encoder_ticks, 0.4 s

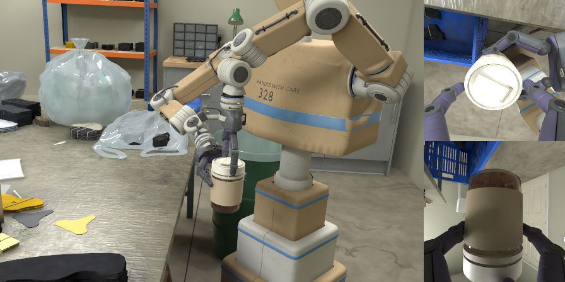R joints 46 36 -76 117 -16 -18 -35, 358 37 137, 30 89 -35, -95 32 0, 73, tips 0 -46 146, 0 44 147. L joints 132 -8 -127 97 -42 35 -107, 359 42 190, -1 0 -100, -56 -83 1, 89, tips 0 52 146, 0 -53 147. Torso joints 462. Camera 1111 772 566, -66 -70 -29, -74 67 5
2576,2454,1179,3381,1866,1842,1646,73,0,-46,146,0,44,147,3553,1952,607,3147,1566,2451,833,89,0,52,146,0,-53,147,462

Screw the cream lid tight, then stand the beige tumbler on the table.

2574,2458,1180,3385,1869,1839,1647,59,0,-17,141,0,-2,132,3591,1961,622,3140,1554,2495,824,110,0,63,146,0,-63,147,462
